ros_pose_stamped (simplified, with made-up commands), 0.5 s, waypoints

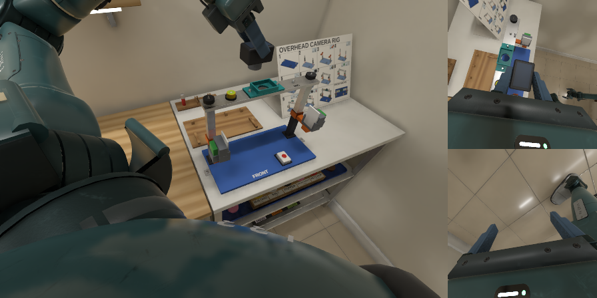R 137 -355 430, 0 -1 -100, -66 76 -1, 110. L 423 277 1189, 57 -27 -78, -41 -91 1, 41. Base. Head 43 49. Camera 86 53 1326, 48 45 -75, 68 -73 0
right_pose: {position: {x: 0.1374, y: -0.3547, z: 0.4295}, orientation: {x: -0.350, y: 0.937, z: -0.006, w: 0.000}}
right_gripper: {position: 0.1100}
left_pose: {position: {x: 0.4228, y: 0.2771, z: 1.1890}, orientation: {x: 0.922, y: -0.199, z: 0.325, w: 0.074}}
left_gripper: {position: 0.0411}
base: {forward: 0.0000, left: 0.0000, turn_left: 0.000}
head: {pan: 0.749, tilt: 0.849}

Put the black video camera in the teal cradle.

right_pose: {position: {x: 0.1376, y: -0.3549, z: 0.4296}, orientation: {x: -0.349, y: 0.937, z: -0.006, w: 0.000}}
left_pose: {position: {x: 0.5022, y: 0.2898, z: 1.1433}, orientation: {x: 0.923, y: -0.195, z: 0.324, w: 0.073}}
left_gripper: {position: 0.0312}
